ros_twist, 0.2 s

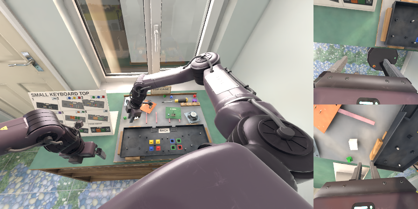R 544 -122 88, 5 40 -92, -99 14 1, 24. L 405 124 173, 0 0 -100, -50 -86 0, 110. Base. Head -33 51. Camera 120 -42 732, 52 -34 -78, -55 -84 0

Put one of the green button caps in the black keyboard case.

right_twist: {linear: {x: 0.179, y: 0.044, z: -0.022}, angular: {x: 0.05, y: 0.02, z: 0.31}}
right_gripper: {position: 0.024}
left_twist: {linear: {x: 0.001, y: 0.002, z: 0.000}, angular: {x: 0.00, y: 0.00, z: 0.00}}
left_gripper: {position: 0.110}
cmd_vel: {linear: {x: 0.000, y: 0.000}, angular: {z: 0.00}}
head: {pan: 0.00, tilt: 0.00}
